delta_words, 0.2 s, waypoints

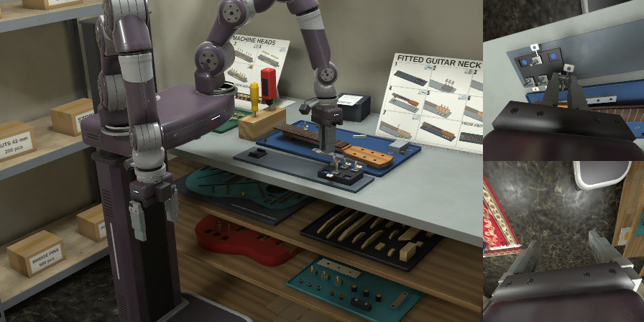R -231 681 1258, 0 100 0, 61 0 79, 94. L 225 678 1700, 1 100 -9, -46 8 89, 20. Base. Camera 767, -2 39 92, 100 5 0

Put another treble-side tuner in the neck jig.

R tipaway 0 L left 9 down 1 near 33 tipnear 2 ccw 16 tipleft 2 close 6 B500500500
